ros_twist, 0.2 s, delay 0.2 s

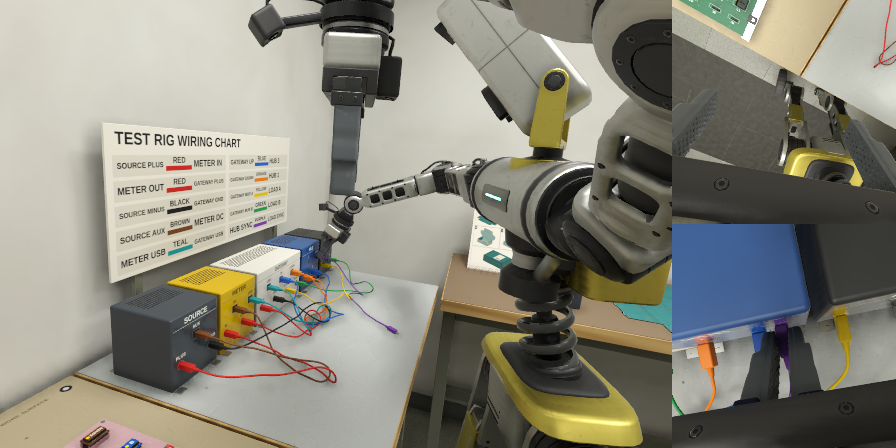R 435 -587 99, 45 -13 -88, -27 -96 0, 10. L 343 242 423, 0 0 -100, 0 -100 0, 110. Base. Camera 329 635 453, 5 -98 -20, -100 -7 6

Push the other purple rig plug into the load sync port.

right_twist: {linear: {x: 0.000, y: 0.000, z: 0.000}, angular: {x: 0.00, y: 0.00, z: 0.00}}
right_gripper: {position: 0.025}
left_twist: {linear: {x: 0.000, y: 0.000, z: 0.000}, angular: {x: 0.00, y: 0.00, z: 0.00}}
left_gripper: {position: 0.110}
cmd_vel: {linear: {x: -0.002, y: 0.001}, angular: {z: 0.00}}
